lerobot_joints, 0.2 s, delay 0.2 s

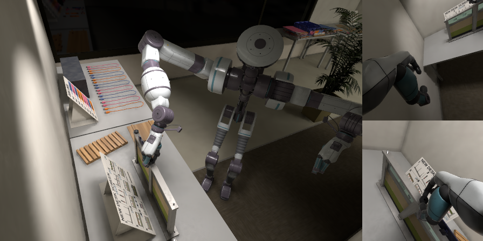R joints -18 130 31 111 -113 45 -101, 760 -328 275, 1 0 -100, 98 -18 1, 10, tips 24 36 133, 26 78 135, 9 55 79. L joints 143 95 -97 128 90 -69 16, 538 416 388, 0 0 -100, -94 34 -1, 27, tips 24 -25 133, 25 -90 135, 9 -54 93. Torso joints 440. Base. Camera 1406 23 1150, -74 -25 -63, -38 92 8
{"right_j1.pos": -18.3, "right_j2.pos": 130.2, "right_j3.pos": 30.7, "right_j4.pos": 111.3, "right_j5.pos": -113.4, "right_j6.pos": 44.7, "right_j7.pos": -100.8, "right_grip.pos": 8, "right_thumb_x.pos": 23.9, "right_thumb_y.pos": 35.8, "right_thumb_z.pos": 133.1, "right_index_x.pos": 26.5, "right_index_y.pos": 77.6, "right_index_z.pos": 134.6, "right_middle_x.pos": 8.6, "right_middle_y.pos": 55.0, "right_middle_z.pos": 79.2, "left_j1.pos": 142.8, "left_j2.pos": 94.9, "left_j3.pos": -97.3, "left_j4.pos": 128.5, "left_j5.pos": 90.3, "left_j6.pos": -69.4, "left_j7.pos": 15.5, "left_grip.pos": 22, "left_thumb_x.pos": 24.2, "left_thumb_y.pos": -25.3, "left_thumb_z.pos": 133.1, "left_index_x.pos": 24.7, "left_index_y.pos": -90.4, "left_index_z.pos": 134.7, "left_middle_x.pos": 8.7, "left_middle_y.pos": -54.1, "left_middle_z.pos": 92.8, "t1.pos": 439.7, "forward.pos": 0.0, "left.pos": 0.0, "turn_left.pos": 0.0}

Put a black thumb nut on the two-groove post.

{"right_j1.pos": -18.6, "right_j2.pos": 130.2, "right_j3.pos": 30.6, "right_j4.pos": 111.4, "right_j5.pos": -114.0, "right_j6.pos": 44.6, "right_j7.pos": -100.2, "right_grip.pos": 0, "right_thumb_x.pos": 24.3, "right_thumb_y.pos": 40.4, "right_thumb_z.pos": 131.4, "right_index_x.pos": 27.2, "right_index_y.pos": 72.9, "right_index_z.pos": 132.8, "right_middle_x.pos": 8.6, "right_middle_y.pos": 55.0, "right_middle_z.pos": 79.1, "left_j1.pos": 142.8, "left_j2.pos": 95.0, "left_j3.pos": -97.4, "left_j4.pos": 128.5, "left_j5.pos": 90.4, "left_j6.pos": -69.4, "left_j7.pos": 15.5, "left_grip.pos": 22, "left_thumb_x.pos": 24.3, "left_thumb_y.pos": -25.1, "left_thumb_z.pos": 133.9, "left_index_x.pos": 24.8, "left_index_y.pos": -90.6, "left_index_z.pos": 134.5, "left_middle_x.pos": 8.7, "left_middle_y.pos": -54.1, "left_middle_z.pos": 92.8, "t1.pos": 439.6, "forward.pos": 0.0, "left.pos": 0.0, "turn_left.pos": 0.0}
